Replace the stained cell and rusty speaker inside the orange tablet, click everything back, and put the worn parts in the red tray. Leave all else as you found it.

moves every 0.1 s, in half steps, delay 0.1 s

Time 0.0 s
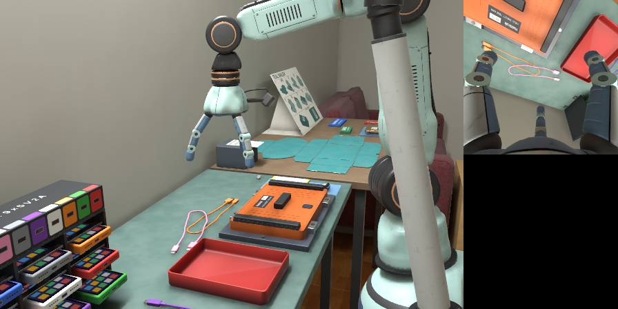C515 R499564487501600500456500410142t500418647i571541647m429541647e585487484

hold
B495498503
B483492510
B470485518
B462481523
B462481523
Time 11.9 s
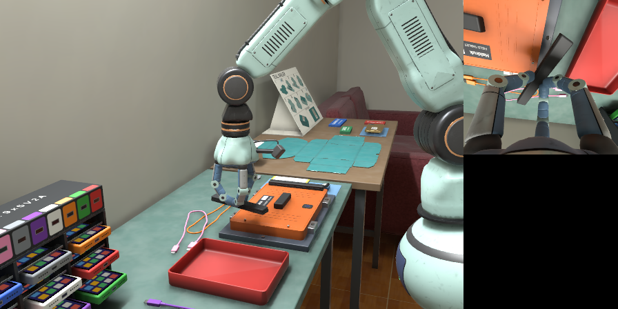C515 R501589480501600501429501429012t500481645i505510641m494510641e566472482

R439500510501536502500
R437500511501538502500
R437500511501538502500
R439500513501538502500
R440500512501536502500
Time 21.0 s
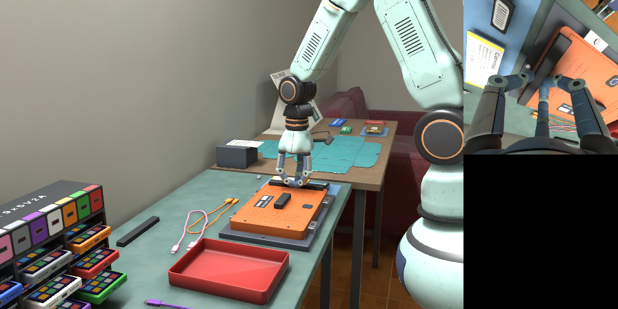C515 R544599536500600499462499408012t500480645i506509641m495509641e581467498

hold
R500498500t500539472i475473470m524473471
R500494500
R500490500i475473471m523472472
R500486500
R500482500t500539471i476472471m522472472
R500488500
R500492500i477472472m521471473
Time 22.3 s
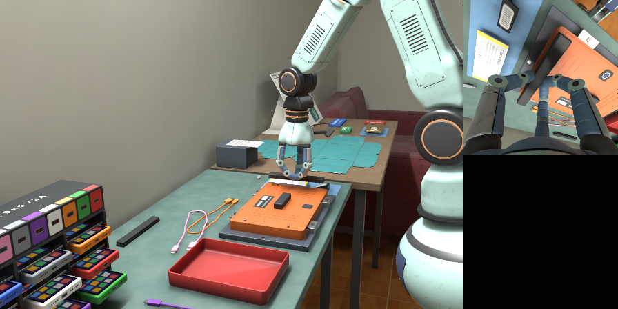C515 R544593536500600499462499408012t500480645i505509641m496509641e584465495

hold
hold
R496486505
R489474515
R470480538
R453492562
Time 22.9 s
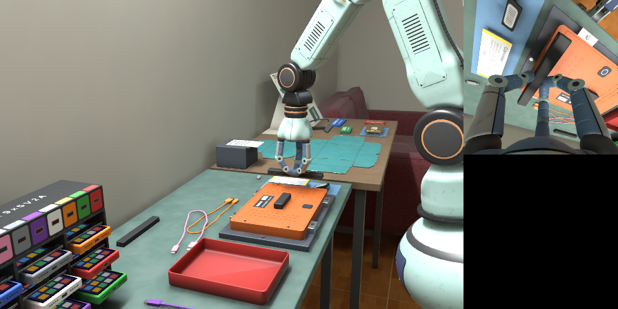C515 R542590538500600499462499408012t500480645i505509641m496509641e584466496

R439498578
R434500584
R433500587
R437500585
R435500586
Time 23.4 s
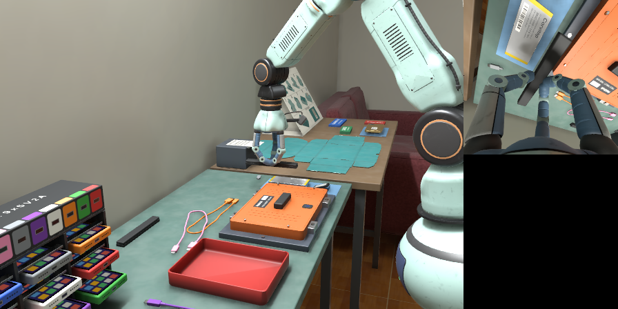C515 R523589562500600499462499408012t500480645i505509641m496509641e571476510

R434500584503502501500
R434500584
R434500584
R434500584
R437504582
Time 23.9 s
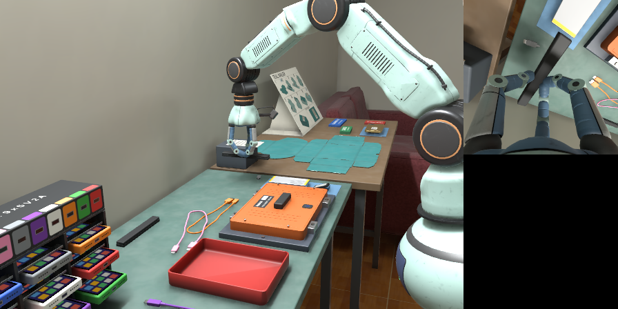C515 R506590585501600499461500408012t500480645i505509641m496510641e560494526

R450522566
R466540545502500503500
R481552522
R493560507
R498554501
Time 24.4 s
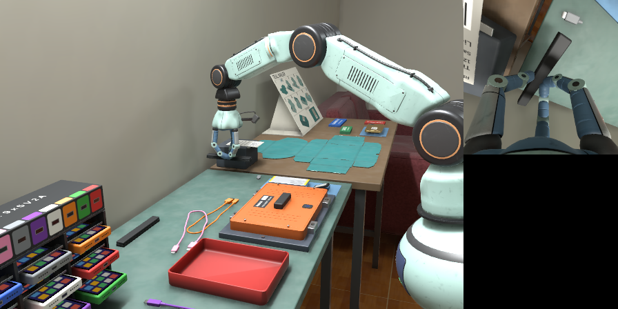C515 R498599595500600500461500408012t500480645i505509641m496510641e554511534

R498542501
R500530500
R500520500t500530482i475481476m524481476
R500508500t500511495i490493493m509492493
Rt500499500i501500500m499500500
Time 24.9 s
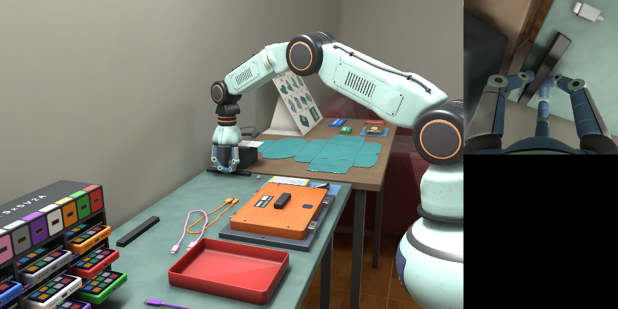C515 R497608595500600500461500408012t500480645i506510642m495510641e553514535

Rt500497500i502501500m498501500
Rt500496500i504502500m497502500
Rt500492500i512504502m488504502
Rt500492501i513504504m486505504
Rt500497501i512502504m487503504
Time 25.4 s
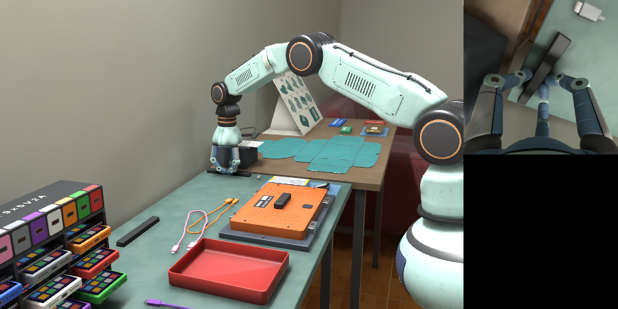C515 R497608595499600500461500408027t500472646i514513643m487513643e553514535

Ri508501502m491501502
Rm495500501
Rm497500501
Ri502500501
hold
R500498500
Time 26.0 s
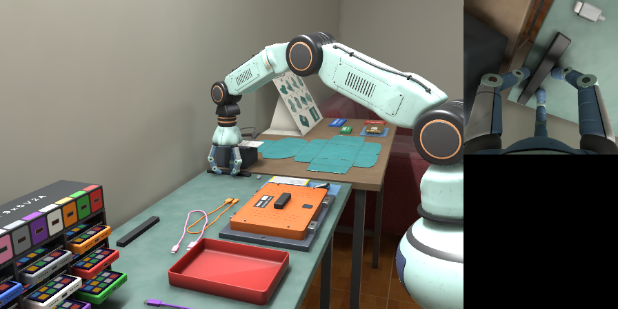C515 R497608595500600500461500408042t500471647i525514647m475515647e553514535

R500484500
R500464500
R501440497500502500500
R503426491500504500500t500501499i498499499m501499499
R511434470500514500500t500501500i499500500m500499500
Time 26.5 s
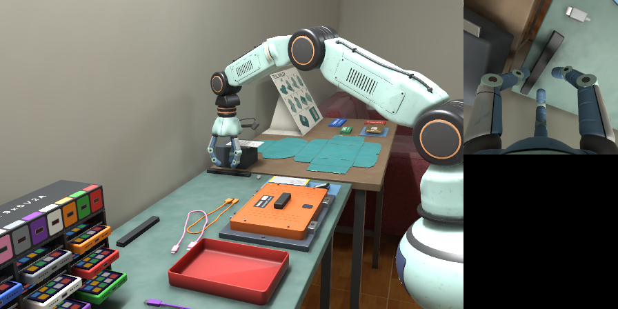C515 R498595594499600500459500409041t500471646i525514647m476514646e555508533

R520456448499526498500t500501500i499500500
R527478433499534498500
R527494430500538500500
R526500429500538500500
R528500428497536499500
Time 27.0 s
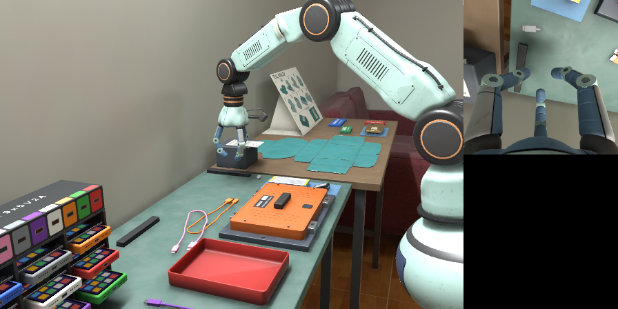C515 R505591576499600501431500427041t500472646i524514647m475514647e560491521

R527500426497536499500
R526500429500538500500
R526500429500538500500
R528500428497536499500
R528500428497536499500
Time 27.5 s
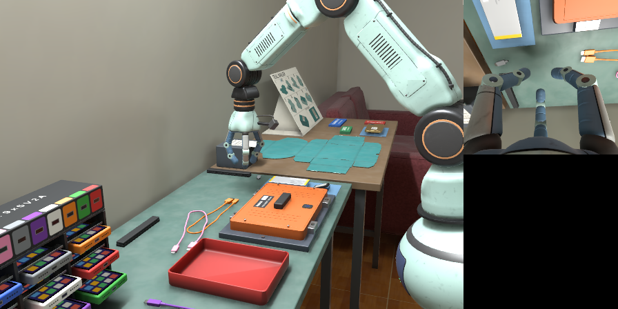C515 R513591556499600500411500455041t500472646i524514647m475514647e566479510

R526500429499538498500
R526500429499538498500
R526500429498536501500
R526500429498536501500
R528500428497538499500
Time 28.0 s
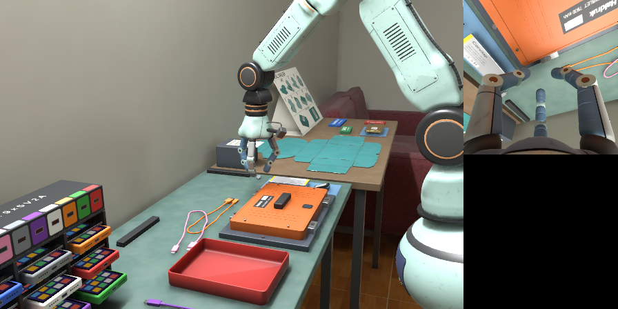C515 R520591536499600501401500489041t500472646i524514647m475514647e573471499

R528500428497538499500
R526500429499536498500
R526500429499536498500
R528500428498538501500
R527500430498538501500
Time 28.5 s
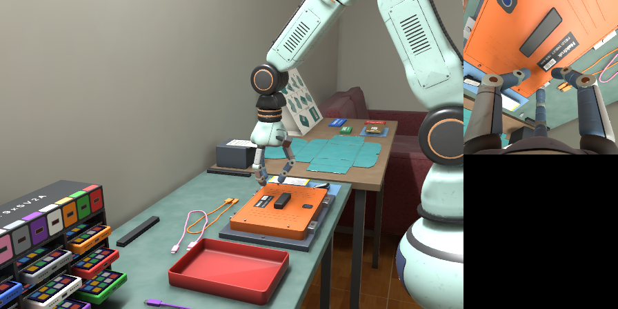C515 R527590517499600501403499524041t500472646i524514647m475514647e581465490

R525504434497534499500
R516514455499522498500
R507522478499512498500
R503518493
hold
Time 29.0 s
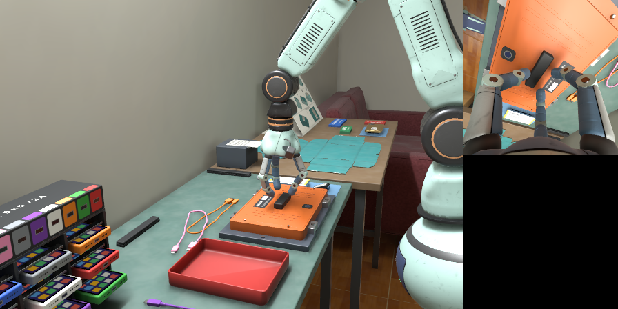C515 R531594508500600500408500538041t500472646i524514647m475514647e583465488

R500500500
hold
R500502500
R500510500
R499520498
R499522498
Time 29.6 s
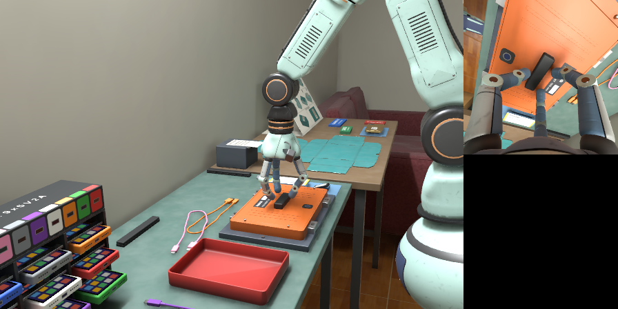C515 R531596508500600500408500538041t500472646i524514647m475514647e581465489

R499518498
R500510500
hold
hold
Rt500505500i495497500m505497500
Rt500511500i489494500m511494500
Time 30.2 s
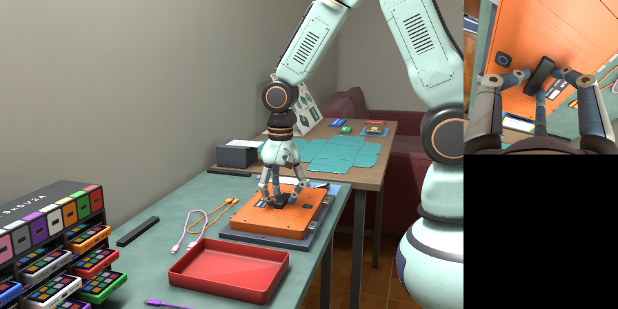C515 R531599508500600500408500538038t500473646i523514647m476513647e579466489

Rt500512500i489494500m511494500
Rt500506497i492495496m508495496
Rt500521487i476484481m525484481
Rt500534475i463476463m537476463
Rt500538472i465475463m535475463
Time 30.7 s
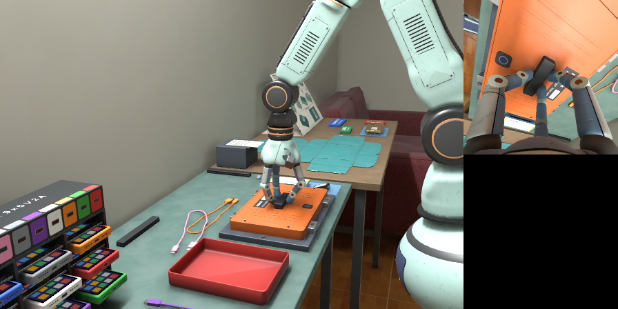C515 R531599508500600500408501538017t500478646i509510642m491510642e579466489

Rt500541471i473474471m527475471
Ri474474471m526474471
Rt500539472i475473471m526473471
Rm525473471
hold
R500496500i476472472m524472472
R500494500
R500490500
R500486500t500540471i477472472m523472472
R500482500
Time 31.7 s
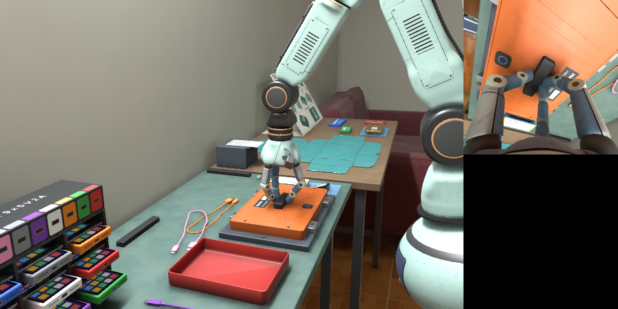C515 R530599508500600500407500538013t500478646i505509642m494509642e580466489

R502486499t500540470i479471473m522471473
R502490499
R500490500i480471474m521471474
R500488500
R500486500i481470475m519470475
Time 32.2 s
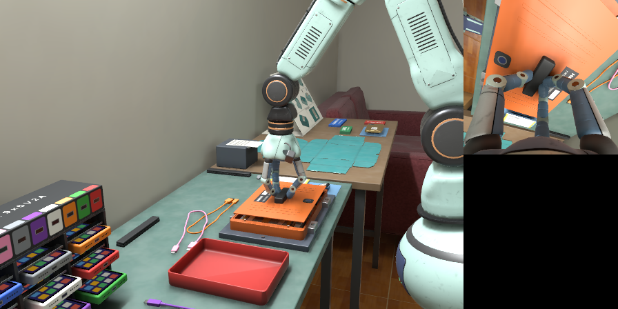C515 R531594508500600500408500538013t500478646i505509642m494509642e582465488

R500486500t500539473i470476465m530477465
R500492500
hold
hold
R496486505
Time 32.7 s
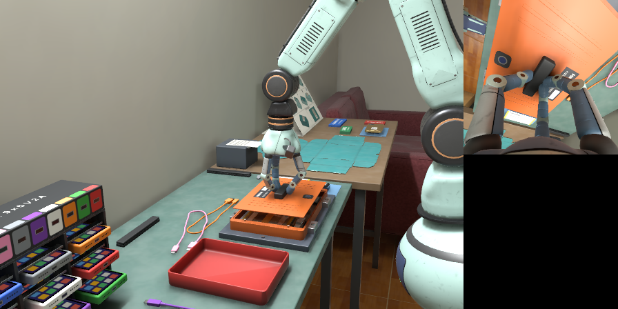C515 R531593508500600500408500538013t500478646i505510642m494510642e584464487

R487474513
R465478534
R441490555
R427498567
R423500572
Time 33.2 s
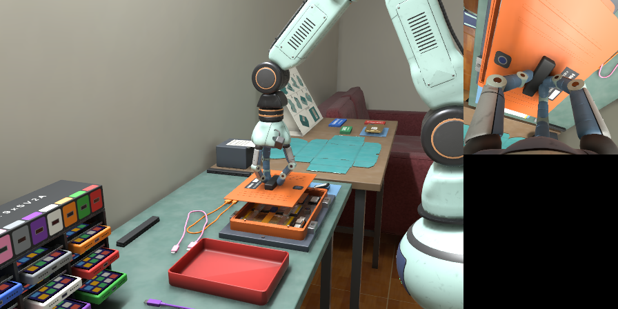C515 R519589519501600499408501538013t500478646i505510642m494510642e577467492

R423500575
R422500573
R422500573
R422498573
R423498575
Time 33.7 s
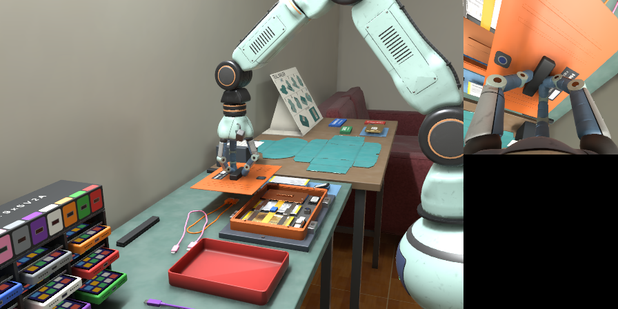C515 R500589537501600499408501538013t500478646i505510642m494510642e561480503

R424500574
R425504571
R430510565
R448528548
R469548529
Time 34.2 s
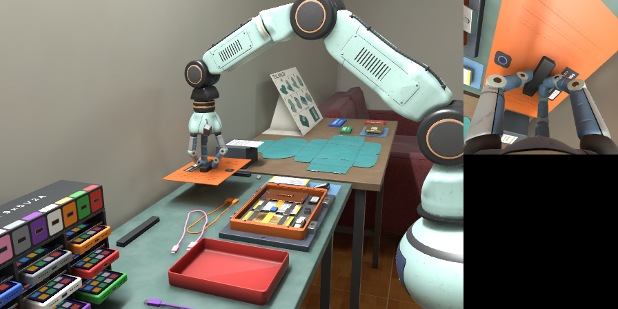C515 R480591556501600499408501538013t500478646i505510642m494510642e548498514

R485558513
R493560505
R500548500
R502534499
R500522500
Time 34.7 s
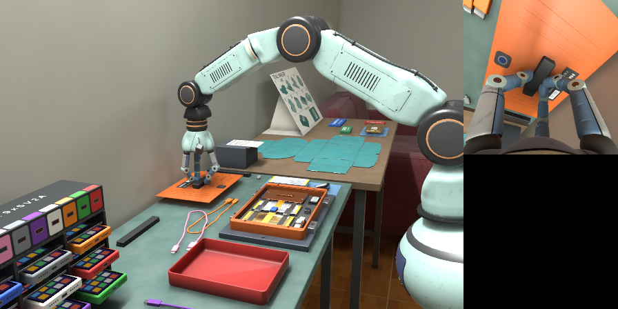C515 R477605558501600500408501538013t500478646i505510642m494510642e544505517

R500518500
R500510500
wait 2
Rt500522489i482486485m518486485
R500498500t500499500i499500500m501500500
Rt500498500i502501500m498501500
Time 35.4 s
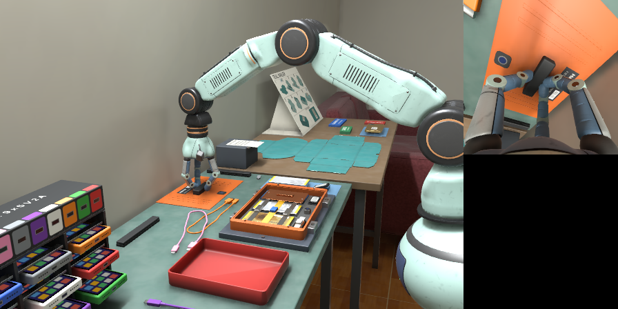C515 R477608558500600500408500538015t500477646i505510642m494510642e544506517

Rt500496500i503502500m497502500
Rt500494500i511504502m490504502
Rt500493500i513504503m487504503
Rt500497500i513502503m487502503
R500498500t500501500i509501502m491501502
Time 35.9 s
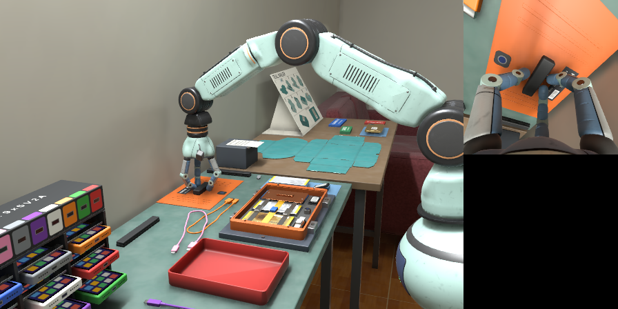C515 R477608558500600500408500538034t500469646i517514644m483514644e544506517

R500486500i506500502
R500472500m497501501
R500452500m498500501
R502440499
R500446500i501500500
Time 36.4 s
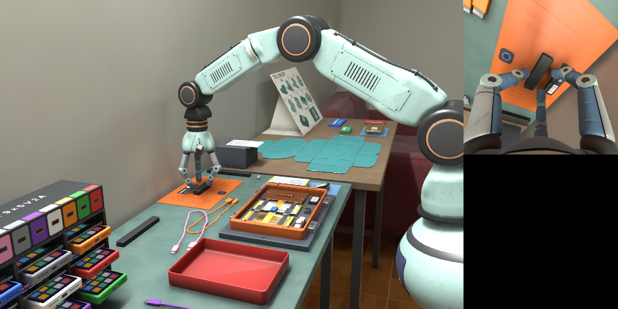C515 R477600558500600500408500538041t500471646i524514647m476514646e546502515

R500464500
R500482500
hold
R500500500
hold
Rt500500501m499500500
Rt500492503i507504502m493504502
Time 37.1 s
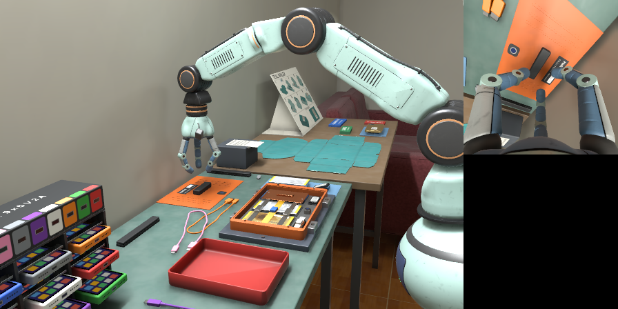C515 R477593558500600500408500538042t500471646i525514647m475514647e547500515

Rt500475505i521513504m479513504
Rt500463502i536521502m464521502
Rt500460498i538522498m463522498
Rt500473496m474515496
Rt500484496i513507496m487507496
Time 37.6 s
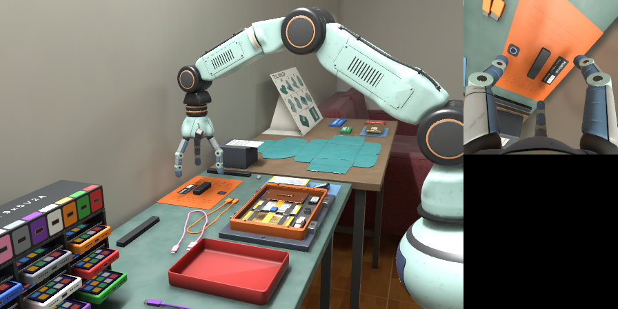C515 R477593558500600500408500538137t500424649i567539649m434539649e547500515

hold
hold
hold
R500496500t500506501i495497500m505497500
R502492499t500514500i489494500m511494500
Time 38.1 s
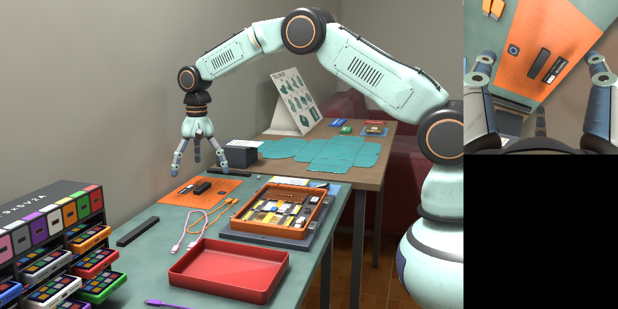C515 R477593558500600500408500538140t500421647i567539647m433539647e547500515

R505488497m510494500
R510488493t500509499i491495499m509495499
R516490491t500506500i490495500m510494500
R524496489t500505500i490494500m510494500
R530498484t500505500i489494500m511494500
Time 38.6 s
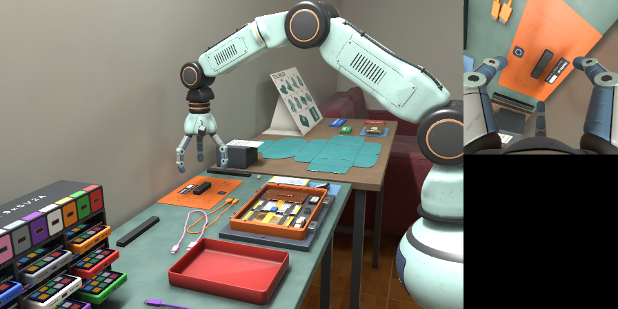C515 R481591556500600500408500538108t500435647i553531647m448530647e550496513

R535500481t500506500i490494500m510494500
R539500478t500508500i490494500m510494500
R540500477t500509500i490494497m510494497
R540500477500500500500t500509500i490494493m510494493
R541500479t500509500i489494489m511494488
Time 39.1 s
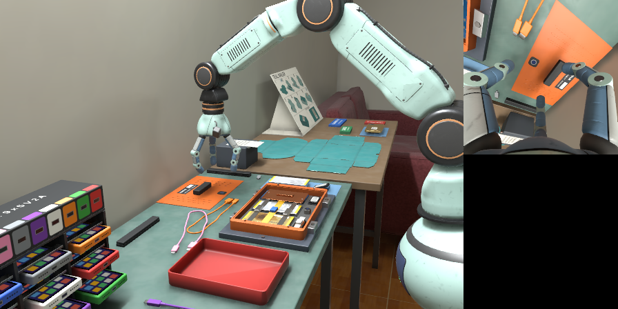C515 R491591550500600500408500538075t500447647i536521644m464521643e556486509

R541500479500500500500t500509499i489494489m511494489
R540500477t500512493i490494493m510494493
R540500477t500512490i491495497m509495497
R540500477500500500500t500512488m505497499
R541500479t500511492i495497499m505497499
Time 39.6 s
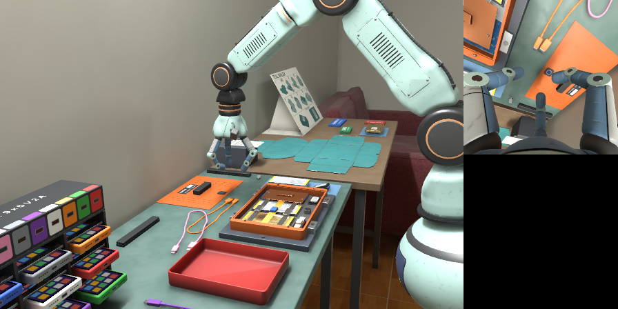C515 R503591544499600500408499538038t500468635i521512633m479512633e563479505

R540500480t500508496m503498500
R540500477500500500500t500506499
R540500477t500505500i499499500
R540500477t500505500
R540500477500500500500t500504499i498499499m502499499
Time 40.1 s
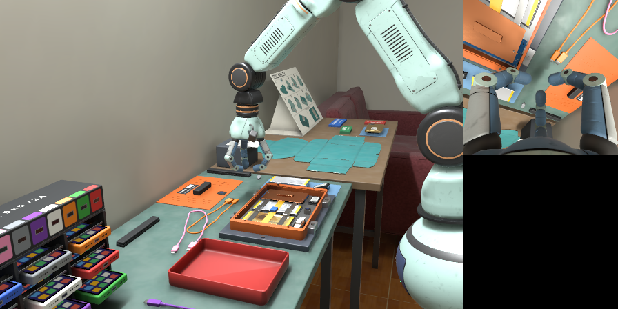C515 R513591538499600501408499538028t500477633i519511632m481511633e570473500

R540500477t500507496i492495495m509495495
R540500477t500502499i496498498m504498498
R539500478t500499501i502501501m498501501
R541500479500500500500i505503503m495503503
R541500479
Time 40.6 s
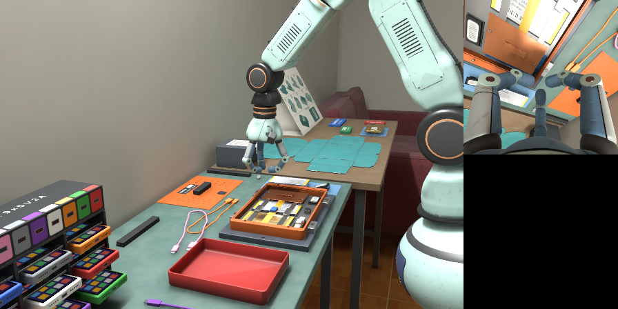C515 R524591532498600501408498538023t500479632i517510631m484509632e578468496

R540500477
R539502478
R537504480498500501500
R532506483
R527512486500500500500
